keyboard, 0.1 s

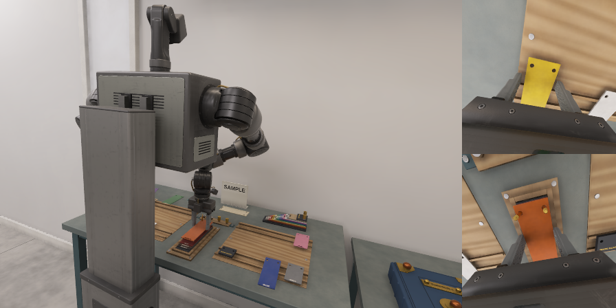R -95 533 983, 0 100 0, 93 0 -37, 57. L -497 562 1110, 0 100 0, 93 0 -37, 68. Base. Camera 1437, 1 21 98, 100 -7 0

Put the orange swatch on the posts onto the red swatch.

R> d1 f3 x10
